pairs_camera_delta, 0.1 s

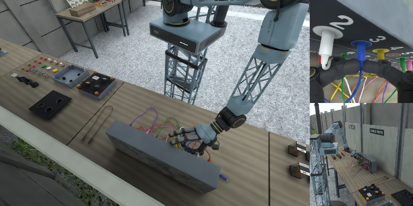R 154 238 709, -73 64 26, -69 -67 -29, 0, tips 0 -13 156, 30 98 175, 0 9 158, -30 98 175. Camera 855, -3 -62 -78

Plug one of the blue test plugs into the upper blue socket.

position x=-1 y=+0 z=-2 rotation rx=+0.1 ry=+0.2 rz=+0.3 grip=+9 thumb thumb_x=+0 thumb_y=-6 thumb_z=+2 index index_x=+0 index_y=+23 index_z=-15 middle middle_x=+0 middle_y=+8 middle_z=+2 ring ring_x=+0 ring_y=+21 ring_z=-12
